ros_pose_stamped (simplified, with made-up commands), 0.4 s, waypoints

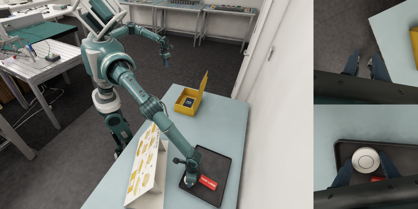R 209 -725 19, 1 0 -100, 61 79 0, 56. L 532 124 219, 11 0 -99, 1 -100 0, 30. Base. Camera -131 -1030 926, 33 68 -66, 89 -45 -1
right_pose: {position: {x: 0.2093, y: -0.7246, z: 0.0186}, orientation: {x: 0.325, y: 0.946, z: 0.000, w: 0.003}}
right_gripper: {position: 0.0563}
left_pose: {position: {x: 0.5324, y: 0.1237, z: 0.2189}, orientation: {x: 0.998, y: 0.005, z: 0.055, w: 0.002}}
left_gripper: {position: 0.0297}
base: {forward: 0.0000, left: 0.0000, turn_left: 0.000}

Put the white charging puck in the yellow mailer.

right_pose: {position: {x: 0.2176, y: -0.7013, z: 0.1311}, orientation: {x: 0.295, y: 0.955, z: 0.001, w: 0.000}}
right_gripper: {position: 0.0518}
base: {forward: 0.0001, left: 0.0002, turn_left: 0.000}
